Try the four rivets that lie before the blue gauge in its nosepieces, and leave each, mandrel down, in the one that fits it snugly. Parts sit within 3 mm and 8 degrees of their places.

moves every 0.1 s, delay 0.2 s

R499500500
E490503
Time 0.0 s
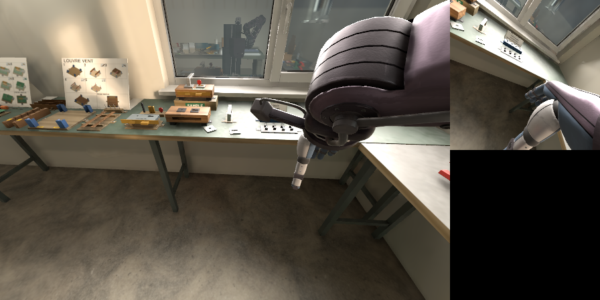C538 R539553309500600500554500584081t513490603i518589604m503590605r489590602l476588586e573493242 E533538

E466510
E432521
E399531
E376538
E370539
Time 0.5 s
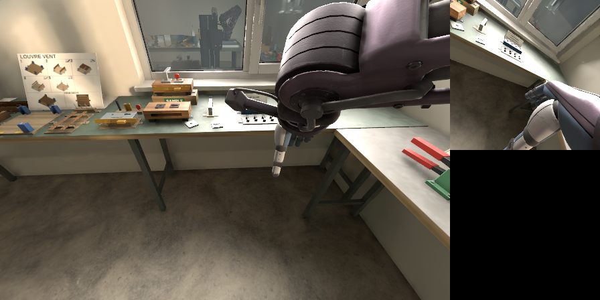C543 R515552317500600500528500596081t513490603i518589604m503590605r489590602l476588586e567491262 E516543

E383535
E411527
E447516
hold
hold
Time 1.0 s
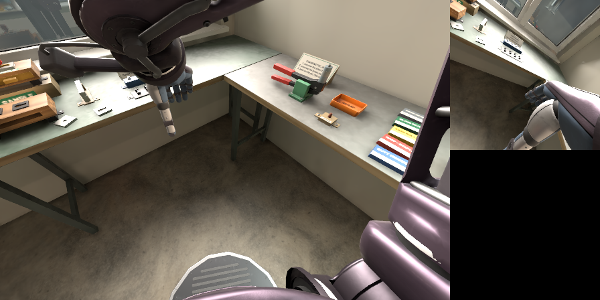C552 R473549315500600500479500598081t513490603i518589604m503590605r489590602l476588586e545489291 E488551

hold
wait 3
R499499500
R499496500e500496500
R499491499e500491500
R499485499e500484500
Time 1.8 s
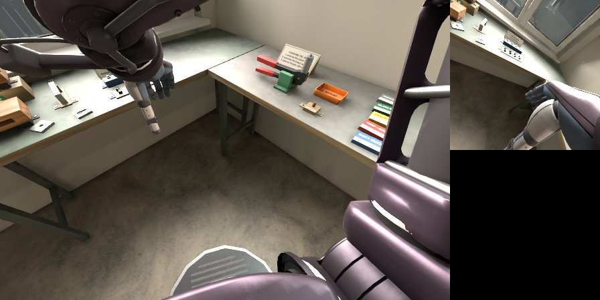C552 R471549314500600500476500597081t513490603i518589604m503590605r489590602l476588586e543489292 E486552

R499479499e500479500
R499474499e501476499
R500471499e501476499
R500473499e501476499
R499474500e500476500
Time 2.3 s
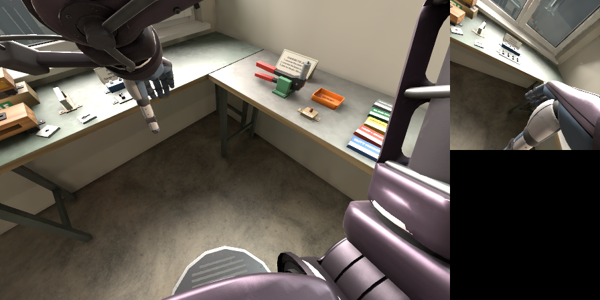C552 R470548314500600500476500597081t513490603i518589604m503590605r489590602l476588586e543487292 E486552

R499476500e500476500
R499476499e500477500
R499478499e500477500
R499477499e500477500
R499478500e500477500
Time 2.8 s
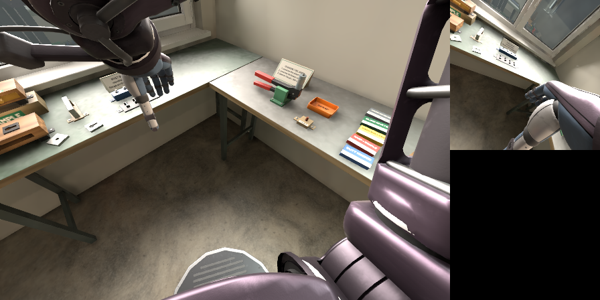C552 R471547314500600500476500597081t513490603i518589604m503590605r489590602l476588586e543487292 E486552

R499477499e500477500
R499477499e500477500
R499477499e500477500
R500478500e500478500
R500478500e500478500
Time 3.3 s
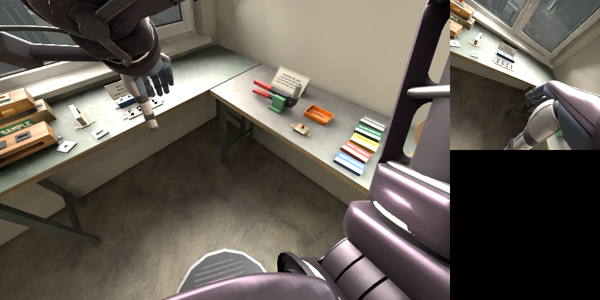C552 R470547314500600500476500597081t513490603i518589604m503590605r489590602l476588586e543488292 E486552

R499478499e500478500
R499478499e500478500
R499478499e500478500
R499479499e500478501
R499483499e499478501
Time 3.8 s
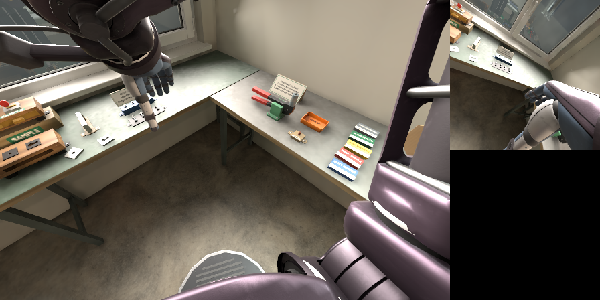C552 R471547314500600500476500597081t513490603i518589604m503590605r489590602l476588586e543487292 E486552

R499488500e498482501
Re499491501
hold
R499500499
hold
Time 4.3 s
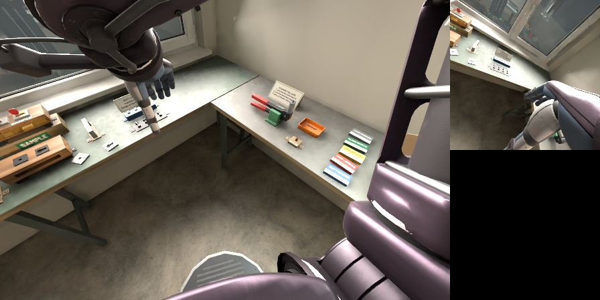C552 R471549314500600500476500597081t513490603i518589604m503590605r489590602l476588586e543489292 E486552

hold
B502500501
B508499505
B516497511
B526496517
B534495522
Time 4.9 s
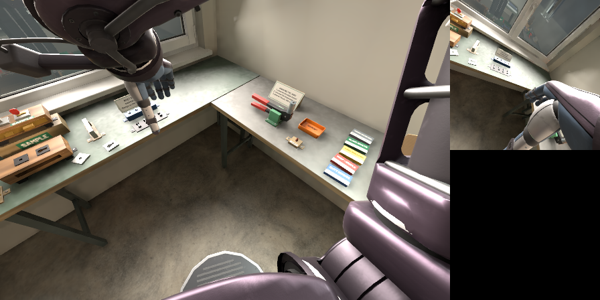C552 R470549314500600500476500597081t513490603i518589604m503590605r489590602l476588586e542489295 E486552

B542494527
B548493532
B555493536
B560493539
B565492542
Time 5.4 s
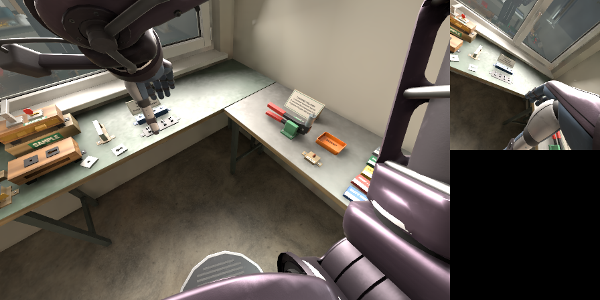C552 R470549314500600500476500597081t513490603i518589604m503590605r489590602l476588586e541489296 E486552

B568492545
B570492546
B571492547
B571491547
B570491546
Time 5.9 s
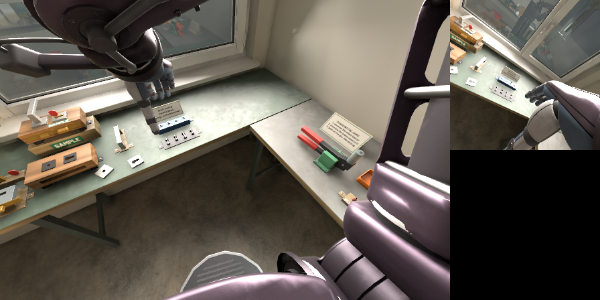C552 R470549314500600500476500597081t513490603i518589604m503590605r489590602l476588586e541489296 E486552

B567492543
B565492542
B560493540
B554493536
B548494531
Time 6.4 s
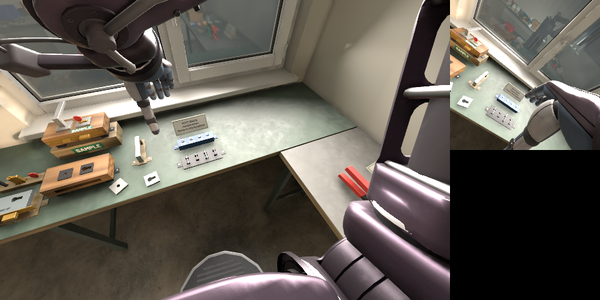C552 R470549314500600500476500597081t513490603i518589604m503590605r489590602l476588586e541489295 E486552

B540494526
B532495521
B524496517
B515498510
B507499505
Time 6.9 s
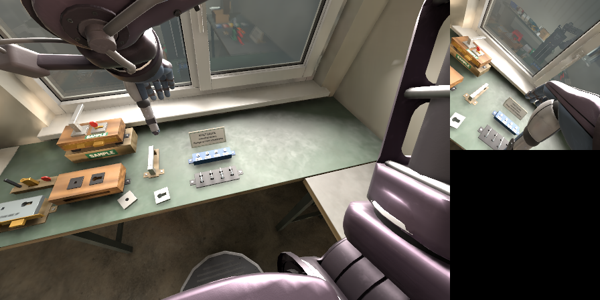C552 R471549314500600500476500597081t513490603i518589604m503590605r489590602l476588586e542488292 E486552

hold
hold
hold
hold
hold
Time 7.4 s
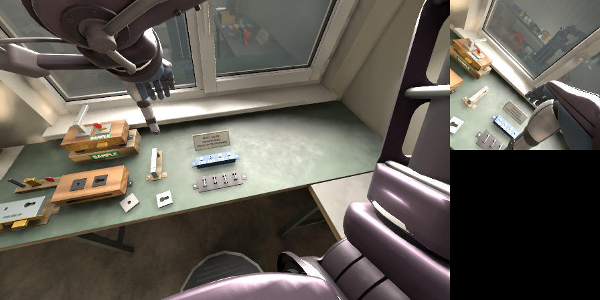C552 R471549314500600500476500597081t513490603i518589604m503590605r489590602l476588586e543489292 E486552

Ri499500500m500496500r500499500
Ri498500500m500476497r500485501l500495502
Ri496500500m501455480r501459492l503472506
Ri496500500m501454466r502447467l506450491
Rm501471461r502460457l506451467
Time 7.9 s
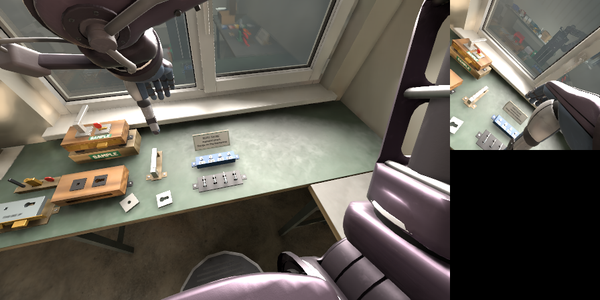C552 R471549314500600500476500597075t513490603i516589604m504566602r490574603l477580589e543489292 E486552

Rm501489474r501483465l502470461
Rr501497484l501493472
Rr500499494
R499500500t500504501i500496501r500500495l501501496
R498504507501496499500t500511501i500488501
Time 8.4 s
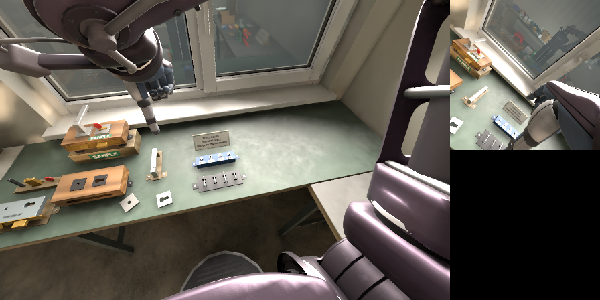C552 R471549314500600500476500597060t513489603i513588604m505537563r492534560l482532553e543489292 E486552

R496509517503491498500t500512501i500488501
R496517529505486497500t500513500i500491499
R496522538506482496500t500512500i500492499
R499527542507480496500t500512500i500490500
R501529542507480496500t500513500i500487500e509524524
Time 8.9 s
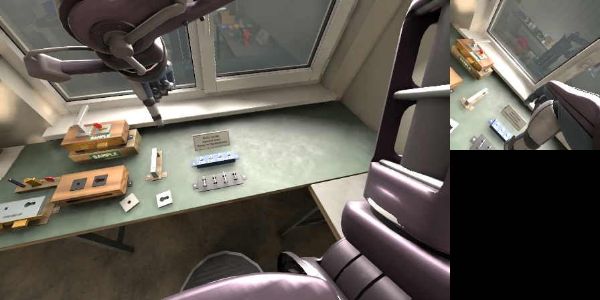C552 R470553322502600504464497593039t513503604i513574605m505537563r491534556l482533550e544494299 E486552

R505533540507480496500t500511500i500488500e512525523
R509536538507480496500t500509500i500488500e514528522
R513541536507480496500t500509500i500495500e518531522
R517543533507480496500t500503500i500495500e520533520
R521546528507480496500t500504500
